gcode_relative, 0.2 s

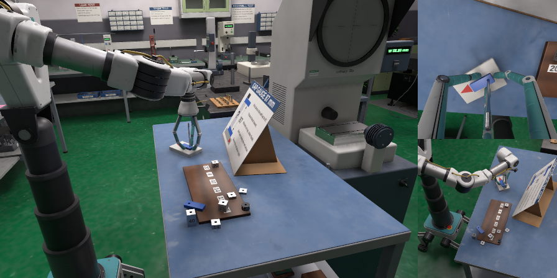R 500 172 32, -2 2 -100, -39 -92 -1, 34, tips 0 -23 198, 20 12 199, -21 12 199. Base. Camera 422 -883 498, 14 91 -38, 99 -17 -3

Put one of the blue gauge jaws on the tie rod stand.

G91 G1 X-0.1 Y0.4 Z16.7 A0.0 B0.0 C0.0 S36.2
